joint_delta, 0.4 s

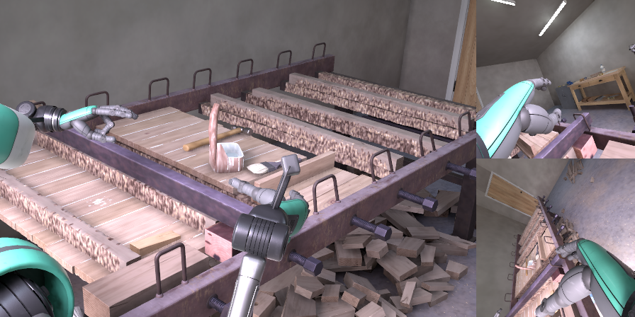R joints 29 49 27 123 -97 73 -82, 506 -281 420, 38 92 -6, 85 -37 -38, 96, tips 15 -12 123, 21 106 124, 4 106 125, -13 107 122, -28 104 102. L joints 45 40 8 87 106 -71 -36, 594 290 321, 32 -72 -62, -54 40 -74, 60, tips 18 -53 119, 24 -127 113, 4 -128 120, -9 -31 71, -18 -30 84. Torso joints 181. Camera -205 -883 869, 67 63 -39, 69 -72 3

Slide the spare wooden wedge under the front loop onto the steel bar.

L602498409394482388349499t500500500i500500500m500500500r500500500l502500494
